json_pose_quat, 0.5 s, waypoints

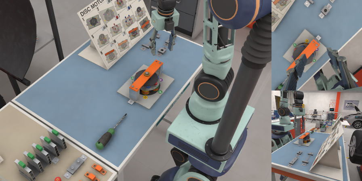R 329 -178 175, 0 0 -100, -55 -84 0, 70. Base. Camera -149 731 1039, 37 -55 -75, -82 -57 1
{"arm": {"position": [0.329, -0.178, 0.175], "rotation": [0.000, 0.958, -0.286, 0.001], "gripper": 0.070}, "base": [0.000, 0.000, 0.000]}

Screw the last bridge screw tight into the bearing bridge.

{"arm": {"position": [0.318, -0.163, 0.206], "rotation": [0.001, 0.999, -0.038, 0.000]}}
